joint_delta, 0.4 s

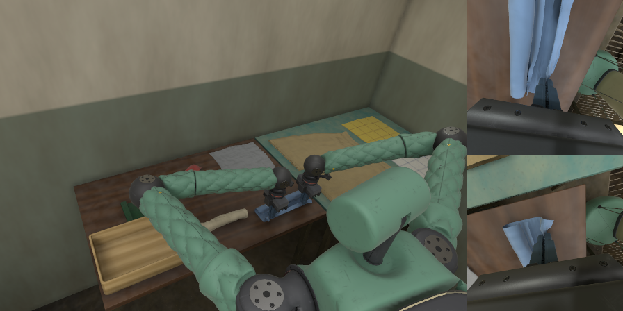R joints 108 55 -123 127 -93 69 -29, 607 -242 29, 1 0 -100, -99 -15 -1, 2. L joints 85 24 -96 119 82 -86 14, 576 -69 30, 0 1 -100, -99 -14 0, 2. Torso joints 584. Camera -224 486 1073, 72 -32 -62, -35 -93 7

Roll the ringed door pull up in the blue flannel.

R506486519468531513476503 L512505514475521491468503
